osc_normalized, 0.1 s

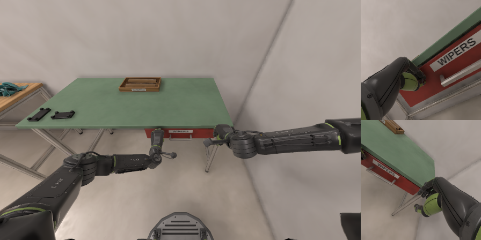R 451 -179 935, 21 0 -98, 98 -1 21, 28, tips 15 25 124, 21 68 126, 4 68 125, -13 69 122, -28 71 109. L 603 119 785, 74 1 -67, -67 1 -74, 0, tips 15 -41 124, 22 -51 126, 4 -49 124, -12 -51 122, -28 -53 109. Base. Head 0 45. Camera 104 -1 1419, 71 0 -71, 0 -100 0

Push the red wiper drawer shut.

[0.000, 0.000, 0.000, 0.000, 0.000, 0.000, 0.41, 0.000, 0.000, 0.000, 0.000, 0.000, 0.000, 0.000, 0.000, 0.000, 0.000, 0.000, 0.000, 0.000, 0.000, 0.000, 0.006, -0.003, 0.000, 0.000, 0.000, 0.000, 1.00, 0.000, 0.000, 0.000, 0.000, 0.000, 0.000, 0.000, 0.000, 0.000, 0.000, 0.000, 0.000, 0.000, 0.000, 0.000, 0.000, 0.000, 0.000, 0.000, 0.000]
